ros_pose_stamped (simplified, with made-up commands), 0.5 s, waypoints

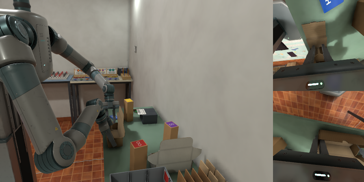R 446 -61 28, 37 1 -93, -4 100 0, 7. L 448 142 24, 3 -50 -87, 100 5 0, 30. Base. Camera 381 -886 619, 21 93 -31, 98 -21 3
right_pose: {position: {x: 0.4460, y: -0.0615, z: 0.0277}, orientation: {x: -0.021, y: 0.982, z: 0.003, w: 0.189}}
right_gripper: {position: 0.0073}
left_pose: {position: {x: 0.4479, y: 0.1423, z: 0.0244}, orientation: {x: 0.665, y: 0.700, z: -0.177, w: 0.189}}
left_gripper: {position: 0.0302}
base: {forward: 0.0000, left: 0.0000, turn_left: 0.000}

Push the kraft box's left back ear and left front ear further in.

right_pose: {position: {x: 0.4461, y: -0.0614, z: 0.0277}, orientation: {x: -0.021, y: 0.982, z: 0.004, w: 0.189}}
right_gripper: {position: 0.0003}
left_pose: {position: {x: 0.4488, y: 0.1221, z: 0.0242}, orientation: {x: 0.665, y: 0.700, z: -0.178, w: 0.189}}
left_gripper: {position: 0.0266}
base: {forward: 0.0000, left: 0.0001, turn_left: 0.000}
